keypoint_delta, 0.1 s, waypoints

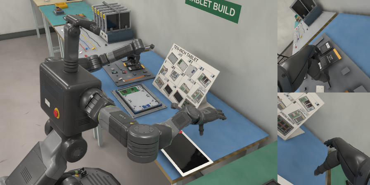R 332 773 923, 37 91 20, 72 -42 55, 96, tips 15 -12 123, 21 106 124, 4 106 125, -13 107 122, -28 104 102. L -15 836 1622, 1 100 1, 32 0 -95, 34, tips 15 -13 110, 15 -81 111, 6 -44 74, -10 -40 66, -21 -39 59. Base. Camera 878, 0 55 84, 100 -1 0

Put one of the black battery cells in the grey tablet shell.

R500500500t500500500 L500503503499500504502500496t500499500i500500500m500500500r500500500l500500500
